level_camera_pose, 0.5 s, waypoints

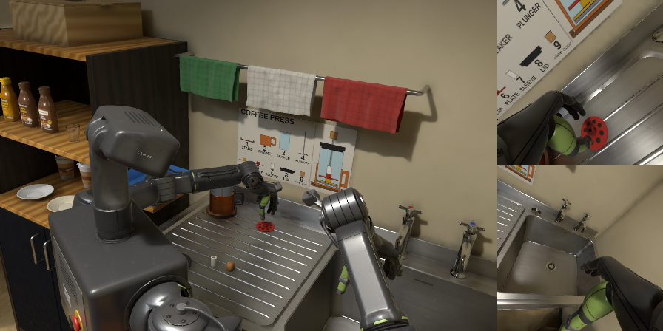R 254 544 702, 0 100 0, 82 0 57, 96, tips 15 -12 123, 21 106 124, 4 106 125, -13 107 122, -28 104 102. L 100 775 1351, 1 100 0, -57 1 -82, 37, tips 15 -21 125, 24 -72 126, 6 -73 125, -10 -40 66, -21 -39 60. Base. Camera 832, 2 40 92, 100 -4 0
R563636426500600500582500557096t500500500i500500500m500500500r500500500l500500500 L525694588501600500443501418037t500500500i500500500m500500500r500500500l500500500 B500500500

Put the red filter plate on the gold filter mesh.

L524703588500600500443500418037m500499500r500500499
